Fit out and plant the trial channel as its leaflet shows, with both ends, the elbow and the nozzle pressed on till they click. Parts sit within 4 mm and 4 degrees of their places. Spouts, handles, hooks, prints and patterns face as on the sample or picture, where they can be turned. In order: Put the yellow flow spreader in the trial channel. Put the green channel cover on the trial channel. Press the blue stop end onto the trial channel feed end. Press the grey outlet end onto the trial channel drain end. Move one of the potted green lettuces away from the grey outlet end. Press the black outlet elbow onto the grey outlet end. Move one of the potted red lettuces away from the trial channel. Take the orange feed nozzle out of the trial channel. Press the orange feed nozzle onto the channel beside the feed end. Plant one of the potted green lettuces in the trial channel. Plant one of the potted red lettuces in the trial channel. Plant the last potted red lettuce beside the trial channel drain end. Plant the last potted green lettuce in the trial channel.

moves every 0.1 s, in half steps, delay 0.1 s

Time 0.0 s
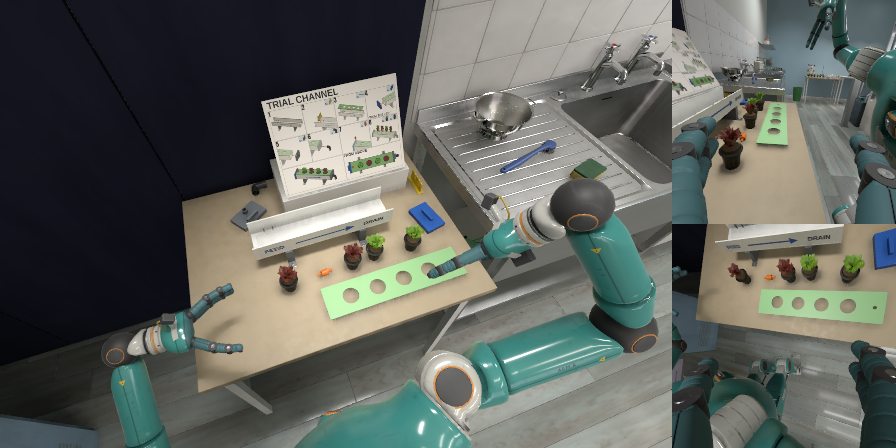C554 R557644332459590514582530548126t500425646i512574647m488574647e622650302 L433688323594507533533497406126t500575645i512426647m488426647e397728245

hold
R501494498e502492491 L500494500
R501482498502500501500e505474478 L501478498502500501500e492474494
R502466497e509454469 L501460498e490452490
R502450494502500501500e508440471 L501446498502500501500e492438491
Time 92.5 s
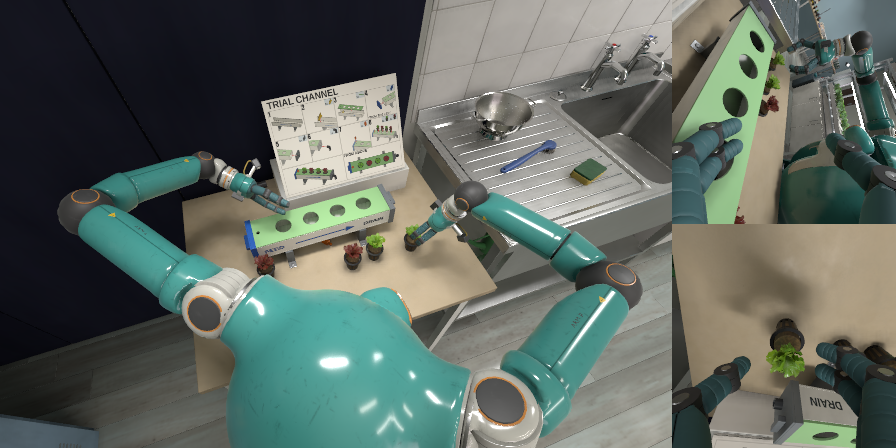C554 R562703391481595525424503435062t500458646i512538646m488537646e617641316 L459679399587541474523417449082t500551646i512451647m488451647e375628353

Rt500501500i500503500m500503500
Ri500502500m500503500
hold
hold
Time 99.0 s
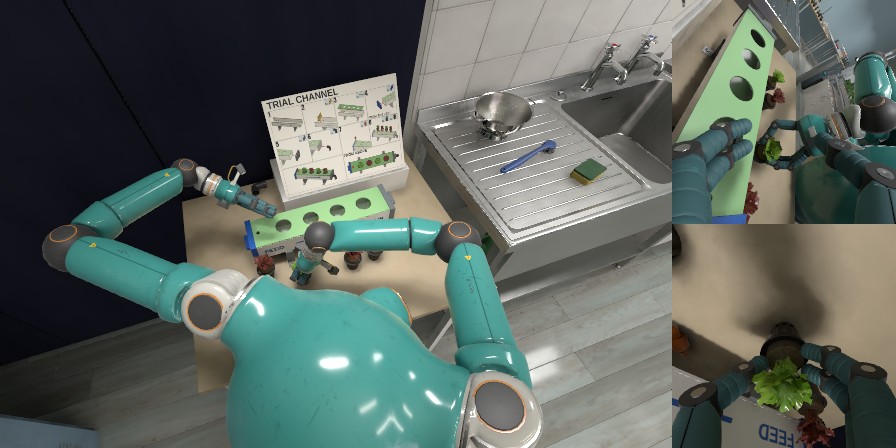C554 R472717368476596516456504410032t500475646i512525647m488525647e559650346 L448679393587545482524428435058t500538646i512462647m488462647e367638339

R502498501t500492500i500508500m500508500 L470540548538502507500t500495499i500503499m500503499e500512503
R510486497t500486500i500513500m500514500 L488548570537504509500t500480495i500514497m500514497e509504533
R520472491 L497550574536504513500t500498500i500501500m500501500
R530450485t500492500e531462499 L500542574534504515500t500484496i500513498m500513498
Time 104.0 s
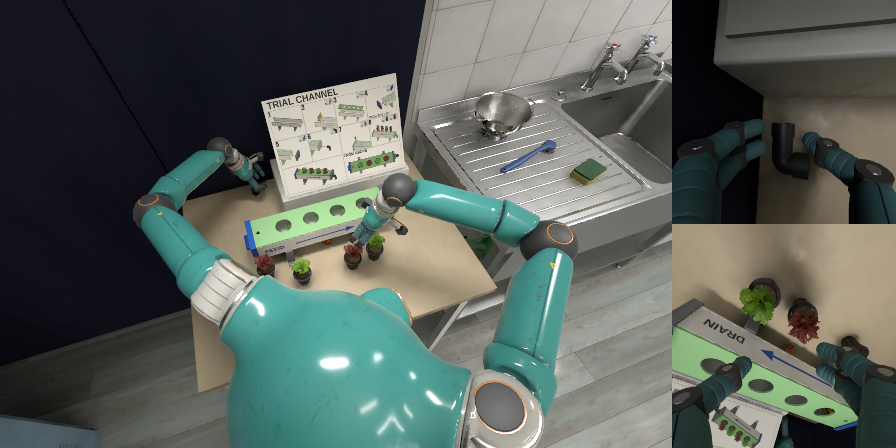C554 R516690384476594524447508416064t500459646i512540647m488540647e595636336 L424722464529590532532522408036t500527645i512473647m488475647e389656374

L495522509m500497500
Lm500495500
Li500500499m500494500
L495504506m500493500
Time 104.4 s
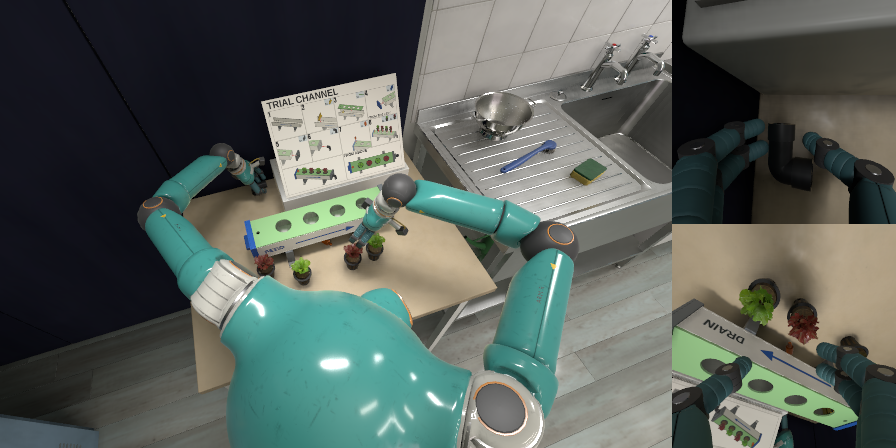C554 R516690384476594524447508416064t500459646i512540647m488540647e595636336 L424726464528590533533523408035t500527645i512473647m488477646e390659374

L495502506
L496486505m500492500
L497468500
L498454499m500492500
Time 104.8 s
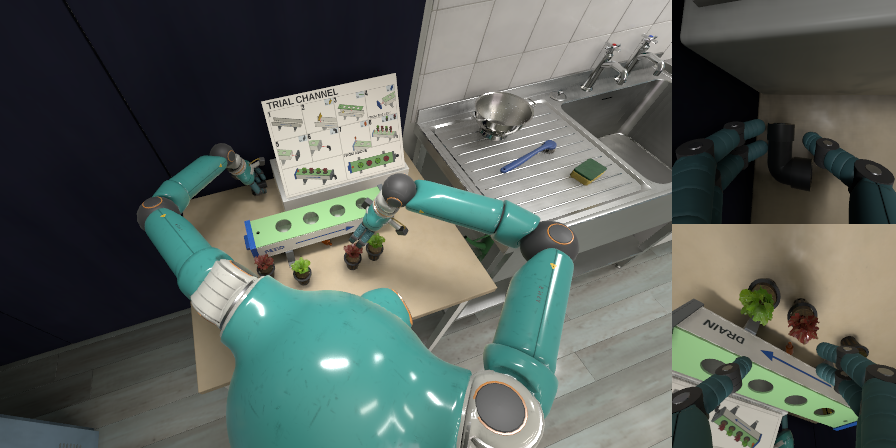C554 R516690384476594523447507416064t500459646i512540647m488540647e595636336 L424726464528590533533523408035t500527645i512474646m488476646e389658374

L500456497m500492500
L501474498
L500490500
Lm500498500
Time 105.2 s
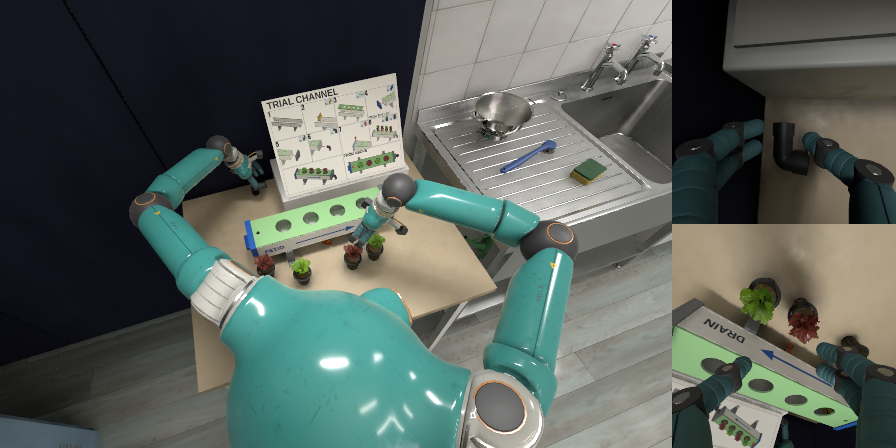C554 R516690385476594524447508416064t500459646i512540647m488540647e595636336 L425718463529590532533522408038t500527645i512473646m488470646e388654373

Lm500499500
L499496502
L500488500m500500501
L501484498500502500500m500501500
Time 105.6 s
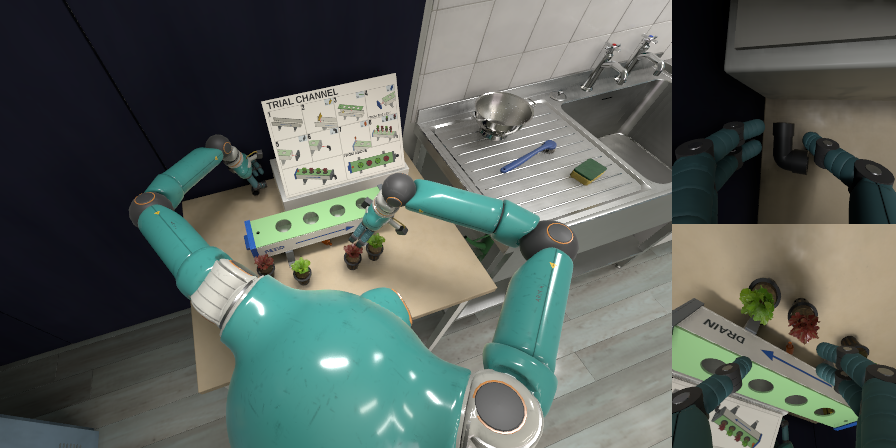C554 R516690385476594524447508416064t500459646i512540647m488540647e595636336 L425718463529590532533522408038t500527645i512473646m488470646e388654373

L500496500
L499514502m500503500
L499514502
Lm500502500
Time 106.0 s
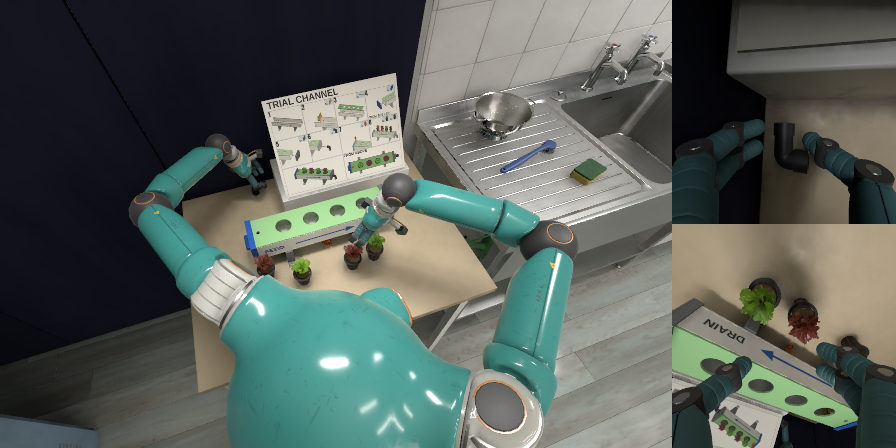C554 R516690385476594524447508416064t500459646i512540647m488540647e595636336 L425718463529590532532522408037t500527645i512473646m488472647e388653373

Lm500502500
hold
L500504500m500501500
L499522504500498500500
L497540507
L497542507m500499500
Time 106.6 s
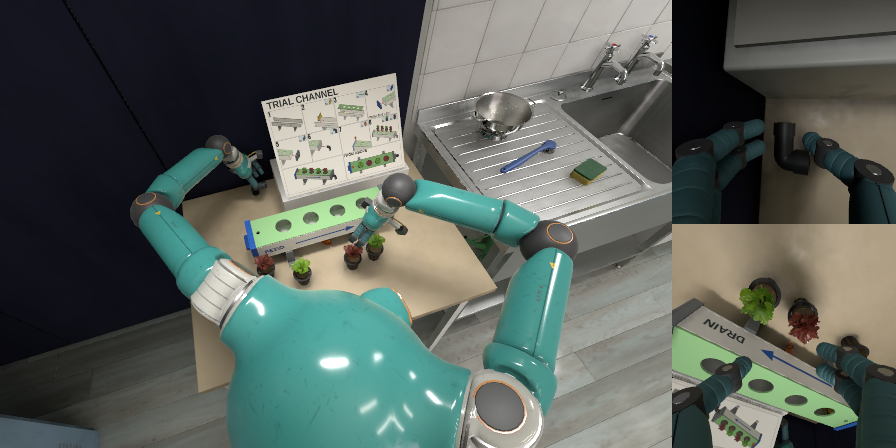C554 R516690385476594524447508416064t500459646i512540647m488540647e595636336 L424720463529590532532522408036t500527645i512473646m488474647e388655373

L495534509
L495522509m500497500
Li500500501m500496500
Lm500495500
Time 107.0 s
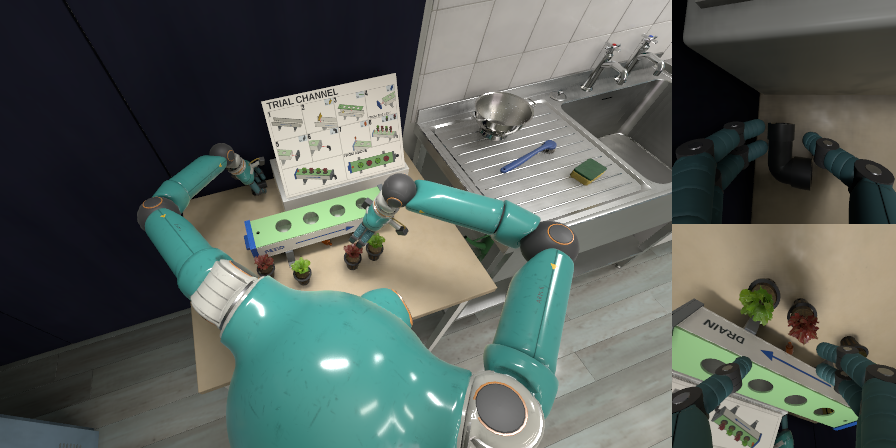C554 R516690384476594524447508416064t500459646i512540647m488540647e595636336 L424726464528590533533523408035t500527645i512474646m488476647e390659374

hold
L495500506m500494500
L498486503496502499500m500493500
L497468500m500492500
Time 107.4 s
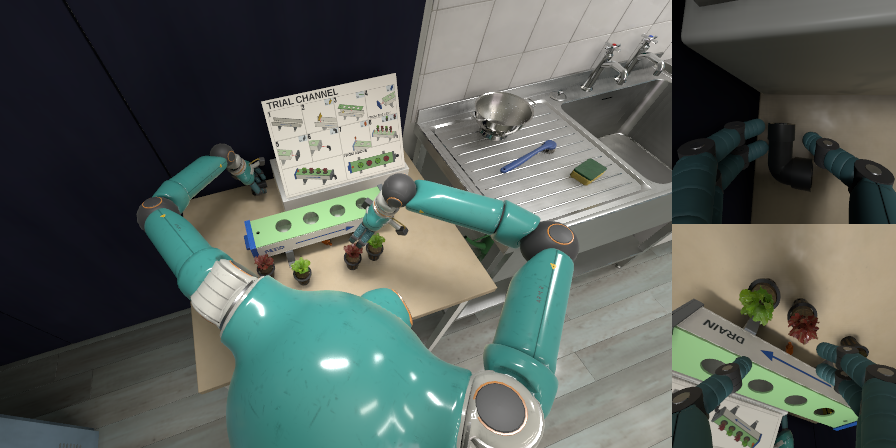C554 R516690384476594524447507416064t500459646i512540647m488540647e595636336 L424726464528590533533524409035t500527645i512473647m488477646e389659374

L500454497
L500456497m500492500
L500474497
hold
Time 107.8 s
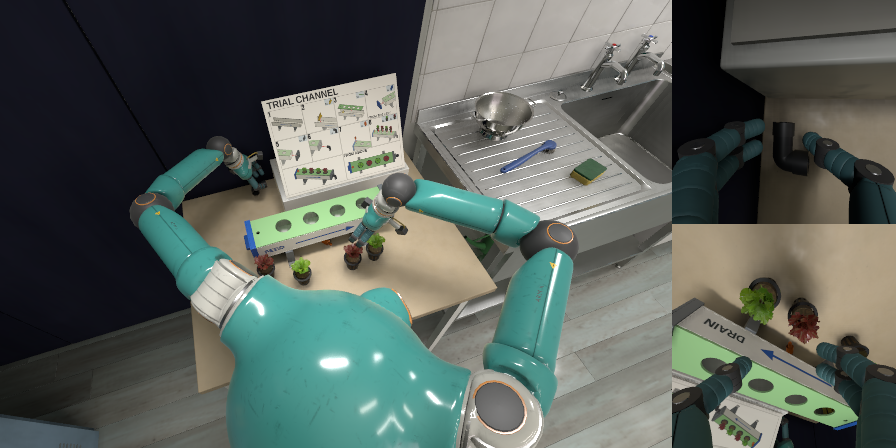C554 R516690385476594524447508416064t500459646i512540647m488540647e595636336 L424718463528590532533523408038t500527645i512473647m488471646e388654373

Lm500499500
hold
L499498502m500501500
L501490498
L501484498500502500500m500501500
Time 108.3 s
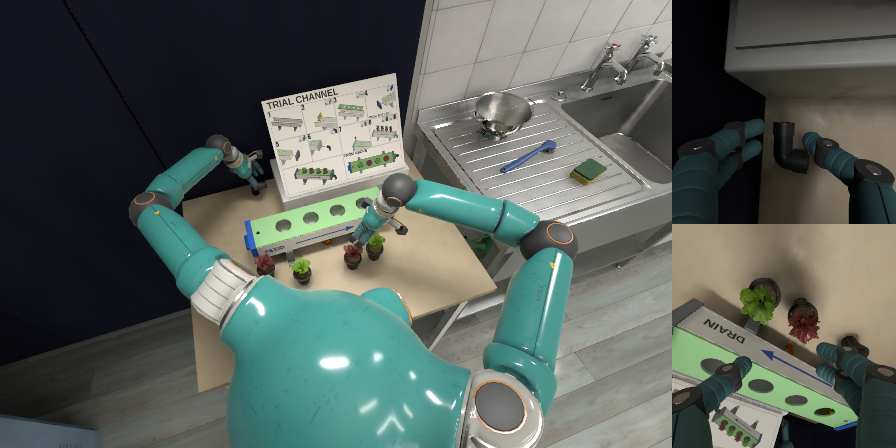C554 R516690385476594524447508416064t500459646i512540647m488540647e595636336 L424718463529590532532522408038t500527645i512473647m488471646e388653373

L501496498m500502500
L499512502
L499514502m500502500
hold
